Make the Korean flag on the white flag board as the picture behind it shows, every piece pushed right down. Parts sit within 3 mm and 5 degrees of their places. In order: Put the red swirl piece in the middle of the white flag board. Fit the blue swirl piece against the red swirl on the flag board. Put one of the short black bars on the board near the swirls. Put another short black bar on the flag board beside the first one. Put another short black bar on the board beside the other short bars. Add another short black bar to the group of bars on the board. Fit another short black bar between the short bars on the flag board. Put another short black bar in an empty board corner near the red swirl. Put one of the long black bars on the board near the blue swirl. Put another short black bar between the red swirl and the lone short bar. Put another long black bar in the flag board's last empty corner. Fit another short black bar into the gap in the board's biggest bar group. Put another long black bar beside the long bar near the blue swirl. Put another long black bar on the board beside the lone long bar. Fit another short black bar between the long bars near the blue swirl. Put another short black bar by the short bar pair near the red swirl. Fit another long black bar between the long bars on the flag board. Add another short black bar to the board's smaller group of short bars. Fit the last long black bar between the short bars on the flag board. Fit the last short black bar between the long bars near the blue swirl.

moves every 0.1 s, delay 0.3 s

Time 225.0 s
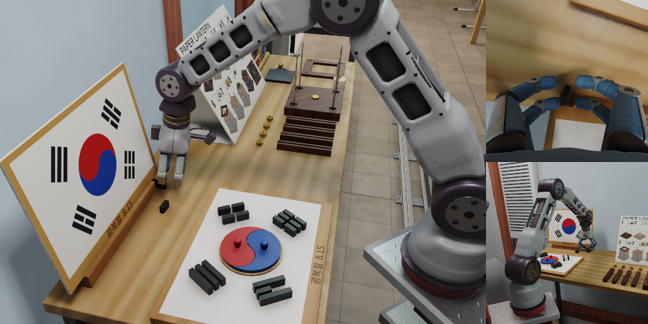C535 R456661463485599500500500400023t518480631i518520631m482519631r482481631e541548434

hold
hold
hold
hold
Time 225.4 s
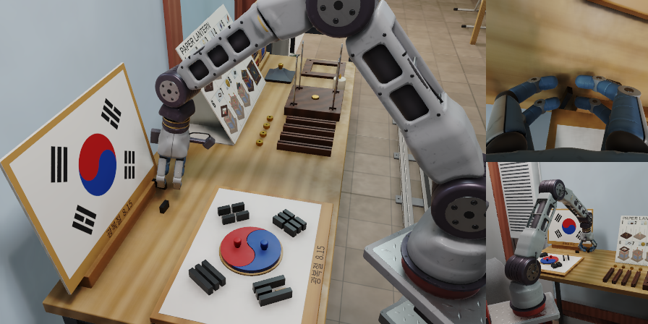C535 R455663464484599501499500400023t518480631i518520631m482519631r482481631e539550435

R500506500
R499510500
R498509500
R498505499
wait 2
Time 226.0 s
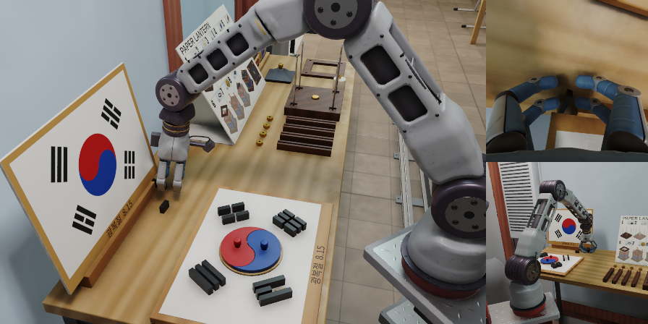C535 R455666464484599501499500400023t518480631i518520631m482519631r482481631e538550435

Rt500504500i500498500m500498500r500502500
Rt500507500i500495500m500495500r500505500
R499500500i500495500m500495500r500505500
Ri500495500m500495500r500505500
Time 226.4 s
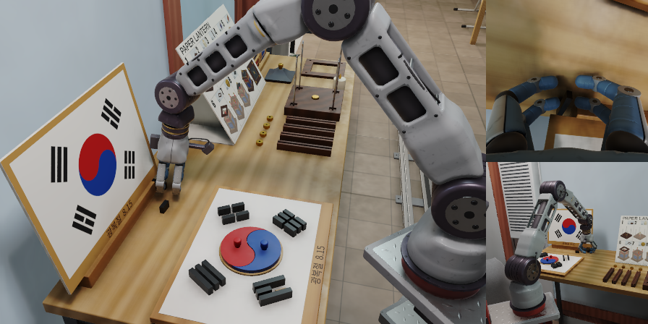C535 R455667464484599501499500400023t518480631i518520631m482519631r482481631e538551435

Rt500502500i500495500m500495500r500505500
Rt500502500i500495500m500495500r500505500
Rt500503500i500495500m500495500r500505500
Rt500504500i500495500m500500499r500500499
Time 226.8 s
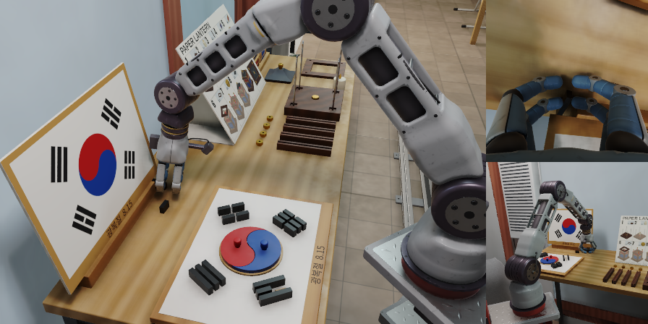C535 R454667464484599501499500400011t518487631i518514631m482514631r482486631e537551435

Rt500504500i500495500m500500499r500500499
Rt500504500i500495500
Rt500504500
Rt500500499i500498498m500498499r500502499
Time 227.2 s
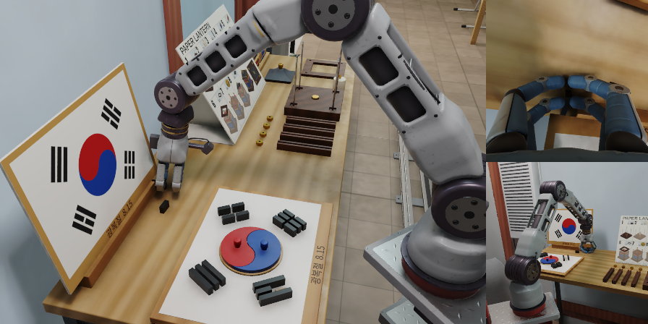C535 R454667464484599501499500400002t518491631i518509631m482512631r482488631e538551435

Rt500500498i500497497m500497498r500504498
Rt500500498
Rt500502499i500496499m500496499r500504499
Ri500497499
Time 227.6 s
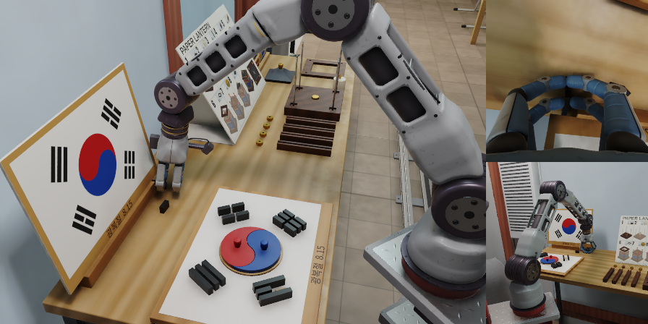C535 R454667464484599501499500400000t518493631i518506631m482512630r482488630e538551435

Rr500503499
hold
hold
hold
hold
